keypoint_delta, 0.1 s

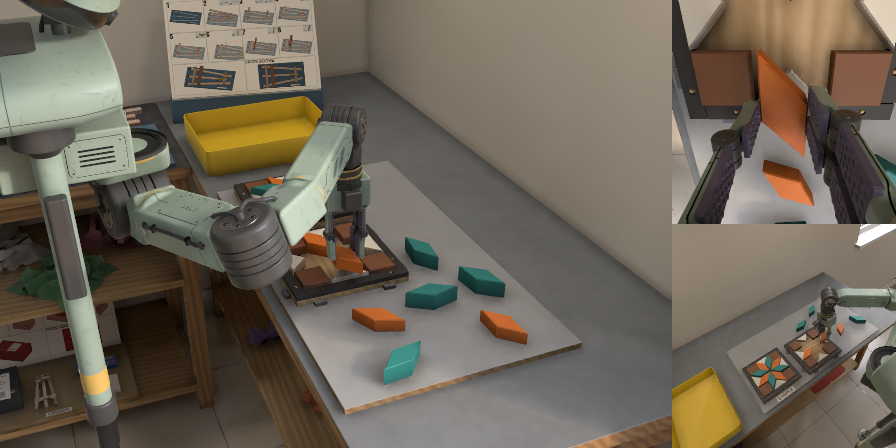R 4 788 1306, -1 100 0, 93 1 36, 37. Base. Camera 886, -1 49 87, 100 1 0

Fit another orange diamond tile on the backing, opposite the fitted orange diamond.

R508502531511501504493500498 B500500500
